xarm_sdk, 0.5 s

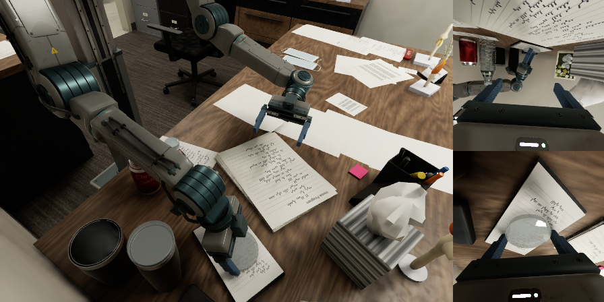R 690 -306 30, 36 12 -93, -31 95 0, 91. L 646 -27 137, 10 -97 -21, 99 10 0, 110. Camera 772 -517 566, -35 61 -72, 85 52 2
right.set_servo_cartesian([690.0, -306.2, 29.7, 179.9, 22.0, -162.0])
right.set_gripper_position(706)
left.set_servo_cartesian([646.3, -26.7, 137.4, 179.3, 78.0, 95.1])
left.set_gripper_position(850)

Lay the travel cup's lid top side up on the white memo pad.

right.set_servo_cartesian([689.8, -306.3, 26.5, 180.0, 22.4, -161.9])
right.set_gripper_position(850)
left.set_servo_cartesian([645.7, -26.7, 137.5, 179.3, 78.1, 95.1])
